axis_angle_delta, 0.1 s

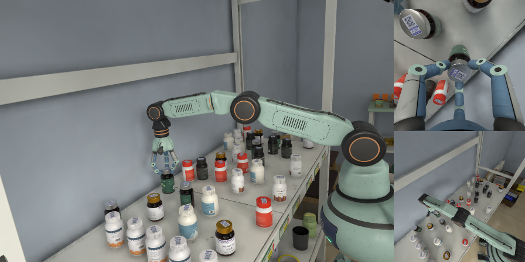R 660 -179 136, 0 0 -100, 91 -41 0, 39, tips 0 -27 146, 24 14 145, -24 14 145. Base. Camera 394 895 601, 11 -96 -27, -99 -9 -8

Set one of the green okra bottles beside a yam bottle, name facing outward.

position: -0.1 0.0 0.5; rotation: 0.01 0.02 1.00 0.5; gripper: 2.5; thumb: 0.0 1.6 -0.7; index: -2.2 -1.3 -1.1; middle: 2.1 -1.3 -1.1
base: 0.0 0.0 0.0
